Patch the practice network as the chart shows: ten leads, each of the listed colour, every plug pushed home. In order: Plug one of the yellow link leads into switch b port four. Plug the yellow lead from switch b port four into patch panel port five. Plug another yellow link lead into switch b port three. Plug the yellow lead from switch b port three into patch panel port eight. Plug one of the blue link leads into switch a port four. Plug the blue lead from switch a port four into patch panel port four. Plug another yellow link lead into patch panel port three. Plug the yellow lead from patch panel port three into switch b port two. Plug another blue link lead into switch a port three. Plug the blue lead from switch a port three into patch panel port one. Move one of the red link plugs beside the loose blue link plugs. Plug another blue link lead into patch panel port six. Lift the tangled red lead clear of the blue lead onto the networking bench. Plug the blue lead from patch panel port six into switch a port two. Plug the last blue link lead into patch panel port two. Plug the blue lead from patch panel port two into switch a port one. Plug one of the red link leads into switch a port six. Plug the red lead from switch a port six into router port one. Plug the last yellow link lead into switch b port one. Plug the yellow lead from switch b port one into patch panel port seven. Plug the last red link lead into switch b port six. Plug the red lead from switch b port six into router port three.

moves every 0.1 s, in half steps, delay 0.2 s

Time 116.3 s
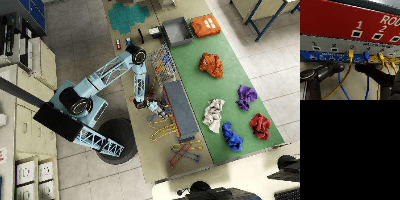C568 R513886393580560509520487403022t500476658i530625657m500521660r470622660e463742436

R451490598501480506500e452472545
R456498605499478507500e450476544
R456504603499476507500e453480540
R456508605500476509500e456482534
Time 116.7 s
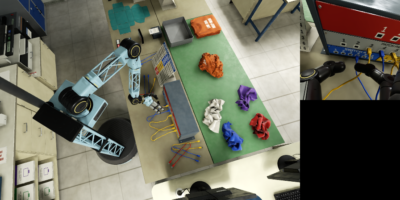C568 R500883409576562519533488406020t500477658i530625657m500521660r470622660e455736444

R456510605502476508500e456482534
R456514603499476507500
R455518601499476507500
R458522599499478507500
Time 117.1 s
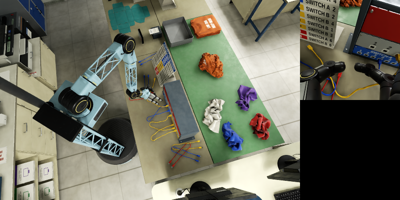C568 R491885430568566531549490413020t500477658i530625657m500521660r470622660e445733452

R465522585499480507500
R473520568498484505500e475502516
R481512544500490504500e483502510
R492506519
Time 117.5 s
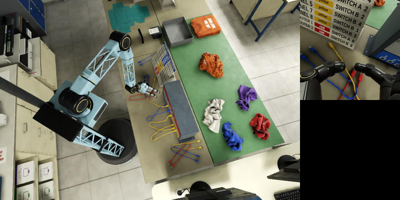C568 R483889449560569539561491422020t500477658i530625657m500521660r470622660e438731457

hold
hold
hold
R485506509494498505500
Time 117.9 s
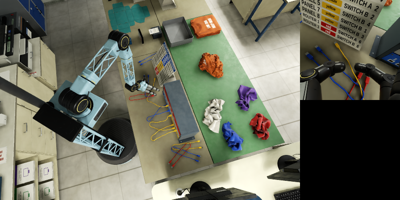C568 R481890453558570541564492423020t500477658i530625657m500521660r470622660e436732458

R474514519486496513500
R484522536480494518500
R510528544477494522500
R544530552479494521500e516480488
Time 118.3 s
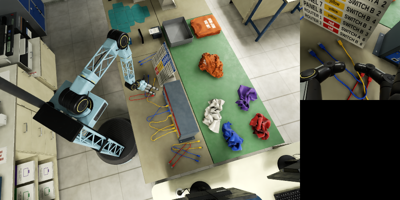C568 R477893457552577536566490426020t500477658i530625657m500521660r470622660e434728459

R570530549484496517500
R564534538488496512500
R547536524491498509500
R524524513
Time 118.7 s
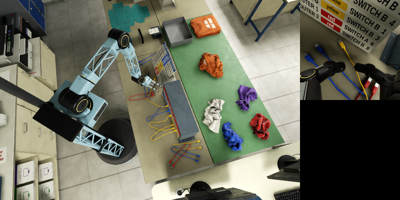C568 R488900466542586528570489429020t500477658i530625657m500521660r470622660e439727456

hold
hold
hold
R500520500
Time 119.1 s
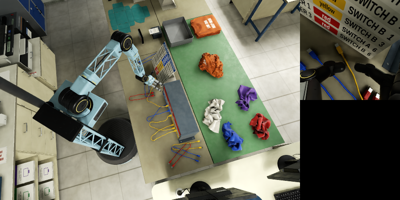C568 R491903468540588527570489430020t500477658i530625657m500521660r470622660e441730455

R498540501
R496548500
R498542501
R498534501
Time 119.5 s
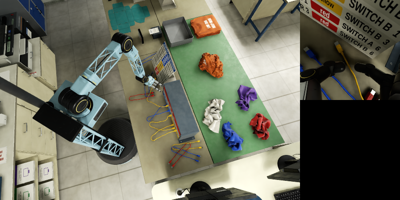C568 R491910468540588526570489430020t500477658i530625657m500521660r470622660e441736455

R500526500e495528504
R500512500
hold
hold
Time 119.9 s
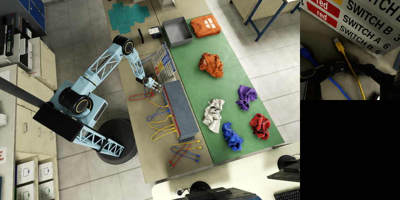C568 R491914469540588527570490430019t500478657i530625657m500521660r470622660e441741455

R499504498m500498500r500503497
R500502500t500503501m500495500
Rm500495500
Rt500503501m500495500
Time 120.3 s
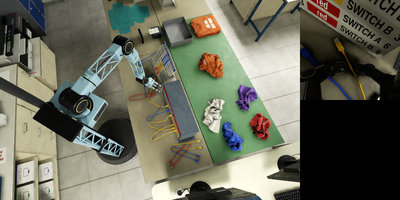C568 R491914469540588527570490429018t500478657i530625657m500520660r470621660e441741455

Rt500503501m500495500
Rt500503501m500495500
Rt500503501m500495500
Rt500503501m500495500
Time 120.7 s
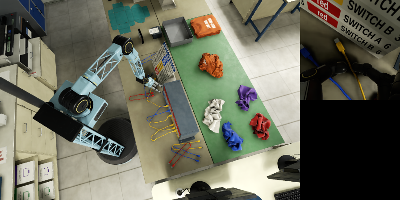C568 R491914469540588527570490430008t500482657i530625657m500513660r470621660e441741455

Rt500504501m500495500
Rt500504500m500495499
R502498499t500504500m500494499
R502494499t500504500
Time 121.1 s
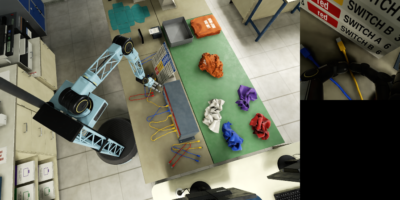C568 R491914469540588527570490430000t500486658i530625657m500508661r470621660e441741455

R502488499t500505500m500495499
R500484500t500504497i500499501m500493495r500503497
R500488500t500511493i500494505m500482488r500499500
Rt500516488i500493506m500473480r500496503
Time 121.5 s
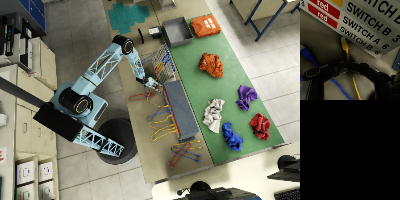C568 R491912469540588527570489430000t500487659i530625657m500508662r470621660e441739455

Rt500518488i500492506m500472479r500494505
Ri500492506r500495504
Ri500492506r500496502
R497498499i500492505m500472478r500497502
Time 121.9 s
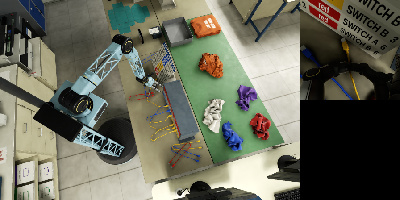C568 R491912469540588527570489430000t500487659i530617663m500506661r470613667e441738456

R490498494i500492505r500497502
R483498488i500492505r500494504
R476500482i500492505r500495503
R472500478i500492505r500498501
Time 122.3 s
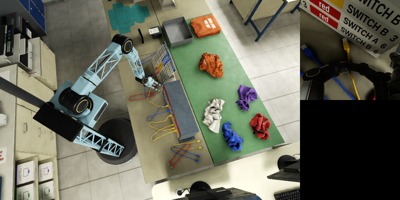C568 R489912467540588527570489430000t500488659i530606671m500507662r470608670e440738456

R468502475i500494503r500499500
R469504477r500498501
R477510484r500496502e490514507
R487514491i500498501r500496502e490518507
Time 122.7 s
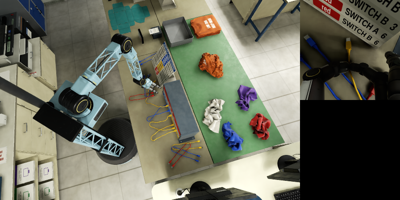C568 R484912463540588527570489430000t500488659i530598675m500507662r470604672e439738456

R493512494i500497501
Rr500494503
hold
Rr500493504
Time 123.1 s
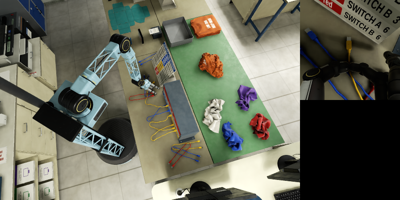C568 R481913462541588526571487430000t500488659i530595676m500507662r470606671e436740459

Rr500492504
Rt500516488i500502499m500474480r500494503
Rt500508493i500512494m500486488r500503498
Rt500496497i500520488m500504496r500509494
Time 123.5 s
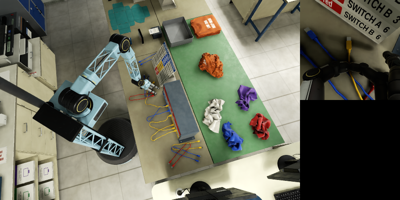C568 R482913462541588525571487430000t500488659i530595676m500507662r470605671e435740459

Rt500490499i500525484m500514498r500518487
Rt500489500i500519487m500515499r500516488
Ri500511491r500512490
Rt500493501i500505496m500504501r500504496
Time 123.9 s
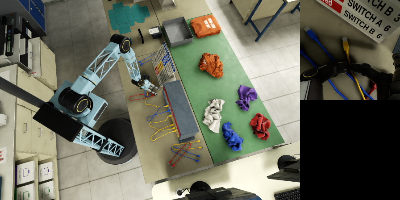C568 R481914461540588526570489430012t500481657i530620661m500517659r470621660e437740458

Rt500495501r500501499
Ri500504496
Ri500503497
R500496500t500498502
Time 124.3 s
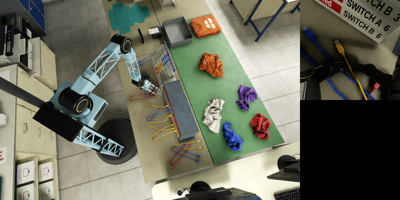C568 R481914461540588527570489430022t500476657i530623659m500521660r470625656e438740457

R501484502i500504497
R501466502
R500446500t500502500i500502498
R500440500
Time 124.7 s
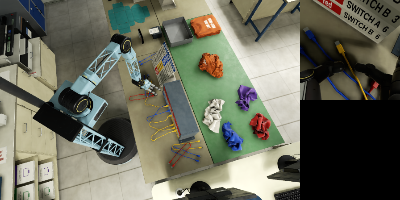C568 R481910462540588527570489430023t500474659i530624657m500521660r470625657e438737457

R500446500t500503499
R500460500e496460497
R500480500e496480500
R500494500e496494502
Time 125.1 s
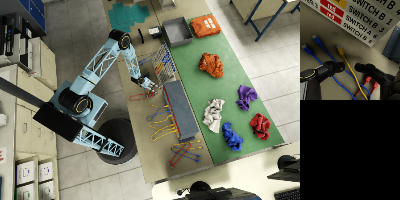C568 R481901461540588527570489430021t500476658i530625657m500521660r470625657e438728457

Re500502500
hold
R500502500502498499500
R502502504504492494500
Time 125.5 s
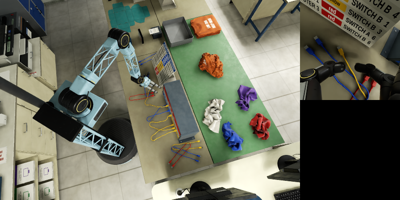C568 R481899461540588527570489430020t500477658i530625657m500521660r470625657e437725457

R501506506506486488500
R499510507508480485500
R499510507512478483500
R502510508514476482500e486550513
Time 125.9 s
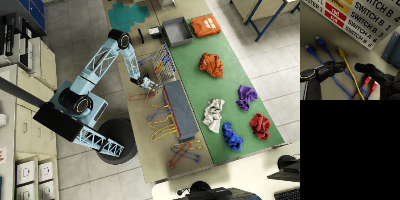C568 R482900463543584533575487436020t500477658i530625657m500521660r470625657e436729458

R500512509514476482500e489558510
R498512510514476482500
R499510507513480485500
R501506506512484488500
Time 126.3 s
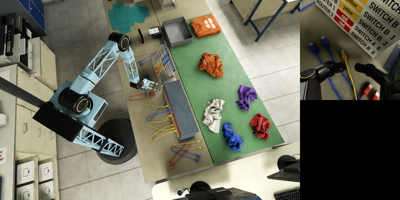C568 R482902465545576546583483446020t500477658i530625657m500521660r470625657e434737459

R502506504509488491500
hold
hold
hold
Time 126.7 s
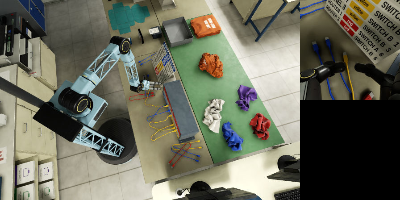C568 R482903466546569556587480454020t500477658i530625657m500521660r470625657e435745459

R504512509499492498500
R509524518498486496500
R510536522497484495500
R509538518497486495500e490540502
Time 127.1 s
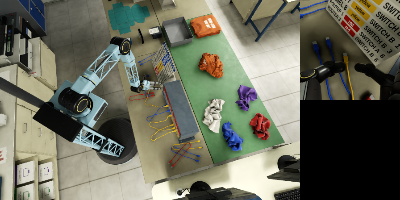C568 R483905468544569558588479459020t500477658i530625657m500521660r470625657e435748459

R503536512e490538502
R502526508
R501514502
hold
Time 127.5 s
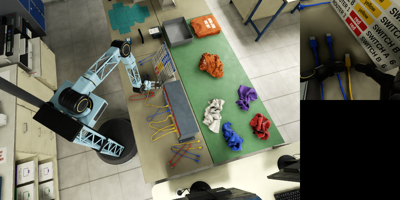C568 R484912471542569560590476465020t500477658i530625657m500521660r470625657e434754459

hold
hold
Rt500500501m500498500
R500502500t500503501m500495500
Rt500504501
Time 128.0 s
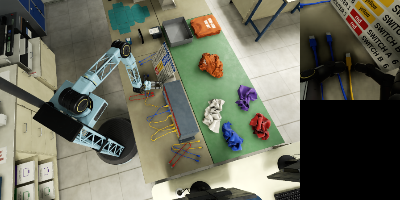C568 R484913471541569560590476464020t500478657i530625657m500521660r470625657e434756459

Rt500504500m500495500
Rt500504500m500495500
Rt500504500m500495500
R502500499m500495500
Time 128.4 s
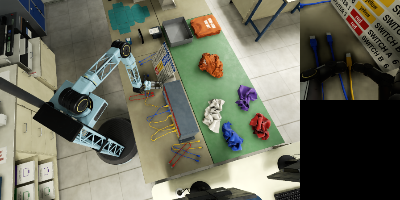C568 R483913471541569560590477464010t500481658i530625657m500515660r470625657e434756459

R501498497t500504500m500495500
R499482494t500503498i500499501m500494497r500499501
R497464488t500510494i500494505m500484490r500494505
R493446481t500516490i500493506m500474482r500493506e498454505
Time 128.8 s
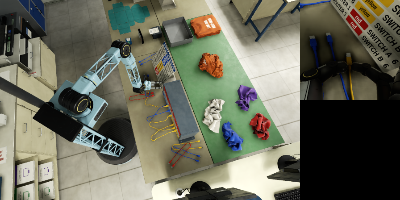C568 R483912471542569560590476464006t500483659i530625657m500513662r470625657e434756459

R490444474t500518489i500493506m500472480r500492506e496452506
R493462481i500492506r500492506
R496486491t500518488i500492506r500492506
Ri500492506r500492505
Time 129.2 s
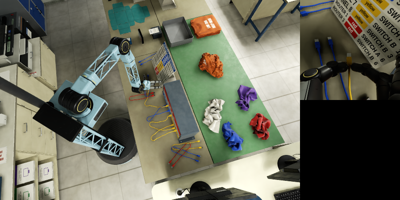C568 R482902466542569560590476464006t500483659i530618663m500512661r470617663e434748460

Ri500492505r500492505
Ri500508494r500509494
Ri500512491r500514490
Ri500514489r500514489
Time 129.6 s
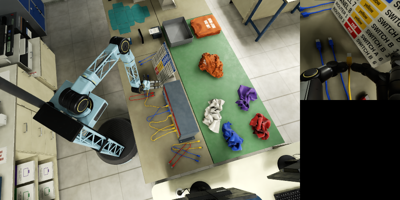C568 R482901466542568560590476464006t500483659i530609669m500512661r470610668e434746460

Ri500510491
Rr500506495
hold
hold
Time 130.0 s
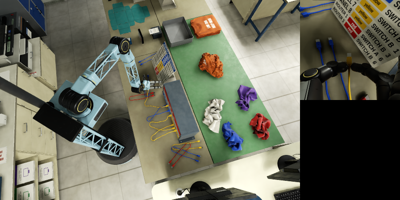C568 R482901466542568560590476464006t500483659i530625657m500512661r470620661e434746460

hold
hold
hold
R491484480501506502500
R481466456503514505500
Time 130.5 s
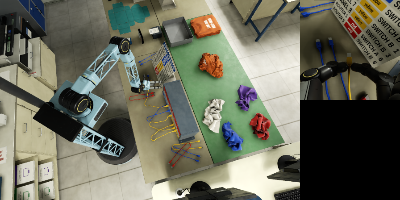C568 R482902466542568560590476464006t500483659i530626655m500512661r470624658e434746460

R470448432504522509500e518454491
R468440422505526511500e516450488
R465438417507528510500
R464440415507528510500
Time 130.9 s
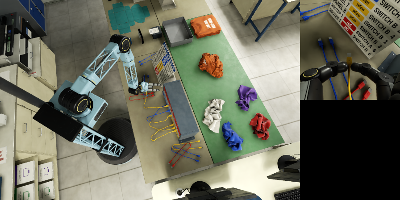C568 R477892454546569555586482452006t500483659i530626655m500512661r470624658e436737458

R468442409506528508500e533460476
R474450404505528506500e532480474
R482462400504528505500e537494471
R488470395504528503500e543504469
